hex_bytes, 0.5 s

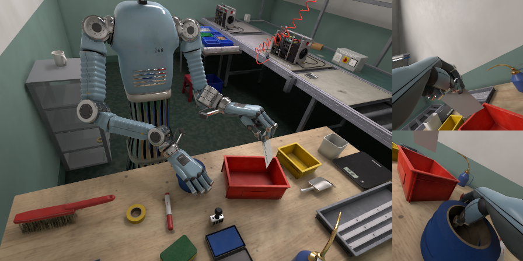R 72 669 503, 24 97 5, 68 -13 -72, 12, tips 16 76 127, 25 105 127, 6 104 127, -11 98 122, -27 102 106. L 265 459 555, 43 82 -37, -74 56 39, 0, tips 16 -84 125, 25 -94 127, 8 -95 127, -9 -65 58, -22 -63 51. Camera 1596, 5 63 78, 100 -8 0

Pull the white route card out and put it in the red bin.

7FB802801800800800FFF8008008008008008008008008008008008008008008008EB5FDA116F65395A0FFF800800800800800800800800800800800800800800800
